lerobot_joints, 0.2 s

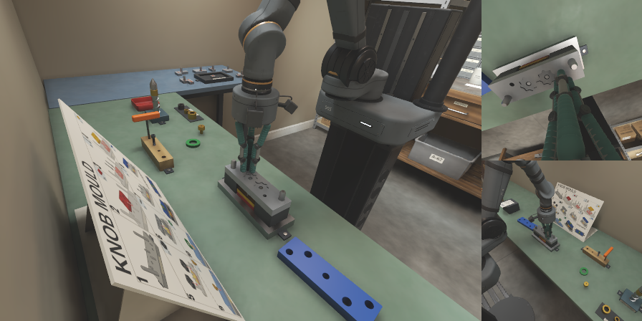R joints -12 17 22 130 -9 33 -34, 492 9 906, -1 -1 -100, 38 -93 0, 11. Torso joints 761. Base. Camera 833 408 1266, -52 -66 -55, -81 58 7
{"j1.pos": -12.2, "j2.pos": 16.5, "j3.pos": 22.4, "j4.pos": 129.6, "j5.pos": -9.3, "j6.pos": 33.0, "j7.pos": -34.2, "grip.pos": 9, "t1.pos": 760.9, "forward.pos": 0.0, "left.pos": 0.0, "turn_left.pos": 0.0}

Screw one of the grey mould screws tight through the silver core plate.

{"j1.pos": -16.5, "j2.pos": 22.9, "j3.pos": 22.9, "j4.pos": 129.0, "j5.pos": -9.4, "j6.pos": 32.7, "j7.pos": -8.6, "grip.pos": 0, "t1.pos": 760.8, "forward.pos": 0.0, "left.pos": 0.0, "turn_left.pos": 0.0}
